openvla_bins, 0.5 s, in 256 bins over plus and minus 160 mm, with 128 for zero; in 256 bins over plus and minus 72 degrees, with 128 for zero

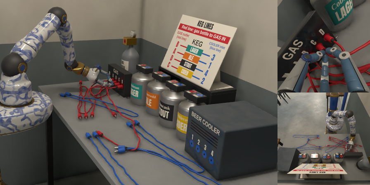R -160 -53 2076, 87 41 28, -40 91 -11, 2, tips 0 -3 146, 14 7 148, -3 7 145. Base. Camera 1478, 6 -94 -33

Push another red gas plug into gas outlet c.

127 129 127 128 128 128 0 128 125 128 130 129 129 127 129 128 128 128 128
